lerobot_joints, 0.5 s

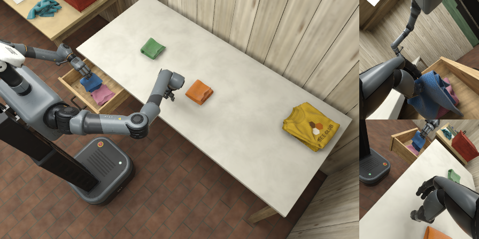R joints 60 70 -70 86 112 -65 -70, 577 -306 897, 1 -20 -98, 1 98 -20, 43, tips 17 17 124, 26 77 124, 6 77 124, -15 77 121. L joints 12 74 -60 84 -18 66 45, 375 255 811, 1 -56 -83, 0 83 -56, 7, tips 17 -38 121, 25 -61 124, 6 -63 125, -14 -58 121. Torso joints 685. Base. Camera 60 -928 2230, 30 32 -90, 66 -75 -4
{"right_j1.pos": 60.2, "right_j2.pos": 69.8, "right_j3.pos": -69.7, "right_j4.pos": 86.0, "right_j5.pos": 112.3, "right_j6.pos": -64.8, "right_j7.pos": -69.9, "right_grip.pos": 45, "right_thumb_x.pos": 16.8, "right_thumb_y.pos": 16.9, "right_thumb_z.pos": 123.6, "right_index_x.pos": 26.3, "right_index_y.pos": 76.8, "right_index_z.pos": 124.4, "right_middle_x.pos": 5.6, "right_middle_y.pos": 76.9, "right_middle_z.pos": 124.2, "right_ring_x.pos": -15.3, "right_ring_y.pos": 76.9, "right_ring_z.pos": 121.2, "left_j1.pos": 11.6, "left_j2.pos": 74.3, "left_j3.pos": -59.8, "left_j4.pos": 84.3, "left_j5.pos": -18.3, "left_j6.pos": 65.7, "left_j7.pos": 44.7, "left_grip.pos": 8, "left_thumb_x.pos": 17.3, "left_thumb_y.pos": -38.5, "left_thumb_z.pos": 121.3, "left_index_x.pos": 24.8, "left_index_y.pos": -61.4, "left_index_z.pos": 124.1, "left_middle_x.pos": 5.6, "left_middle_y.pos": -63.0, "left_middle_z.pos": 124.6, "left_ring_x.pos": -13.5, "left_ring_y.pos": -57.6, "left_ring_z.pos": 120.7, "t1.pos": 685.2, "forward.pos": 0.0, "left.pos": 0.0, "turn_left.pos": 0.0}

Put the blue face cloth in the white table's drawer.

{"right_j1.pos": 60.1, "right_j2.pos": 69.8, "right_j3.pos": -69.7, "right_j4.pos": 86.0, "right_j5.pos": 112.3, "right_j6.pos": -64.8, "right_j7.pos": -69.9, "right_grip.pos": 45, "right_thumb_x.pos": 16.9, "right_thumb_y.pos": 16.7, "right_thumb_z.pos": 123.6, "right_index_x.pos": 26.6, "right_index_y.pos": 76.9, "right_index_z.pos": 124.4, "right_middle_x.pos": 5.6, "right_middle_y.pos": 77.0, "right_middle_z.pos": 124.2, "right_ring_x.pos": -15.6, "right_ring_y.pos": 77.0, "right_ring_z.pos": 121.1, "left_j1.pos": 13.2, "left_j2.pos": 74.2, "left_j3.pos": -62.3, "left_j4.pos": 80.1, "left_j5.pos": -23.1, "left_j6.pos": 62.8, "left_j7.pos": 45.1, "left_grip.pos": 0, "left_thumb_x.pos": 18.4, "left_thumb_y.pos": -50.4, "left_thumb_z.pos": 117.0, "left_index_x.pos": 23.8, "left_index_y.pos": -52.5, "left_index_z.pos": 121.0, "left_middle_x.pos": 5.6, "left_middle_y.pos": -57.2, "left_middle_z.pos": 122.0, "left_ring_x.pos": -13.6, "left_ring_y.pos": -57.2, "left_ring_z.pos": 120.5, "t1.pos": 685.3, "forward.pos": 0.2, "left.pos": 0.0, "turn_left.pos": 0.0}
